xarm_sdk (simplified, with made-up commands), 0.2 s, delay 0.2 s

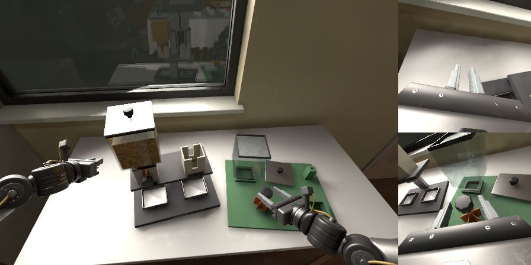R 506 -207 121, 76 48 -44, 49 -87 -11, 61. L 553 440 171, 79 0 -62, 0 -100 0, 20. Base. Camera 132 8 758, 72 7 -69, 9 -100 0
right.set_servo_cartesian([505.8, -207.4, 121.2, -166.0, -63.4, 16.7])
right.set_gripper_position(470)
left.set_servo_cartesian([553.0, 439.7, 171.2, 180.0, -52.0, 0.0])
left.set_gripper_position(155)
base.move(0.0, 0.0, 0.0)

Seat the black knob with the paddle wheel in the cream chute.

right.set_servo_cartesian([505.1, -207.3, 122.4, -170.7, -45.9, 17.2])
left.set_servo_cartesian([553.2, 439.7, 170.9, 179.9, -52.1, 0.0])
left.set_gripper_position(158)
base.move(0.1, 0.0, 0.0)
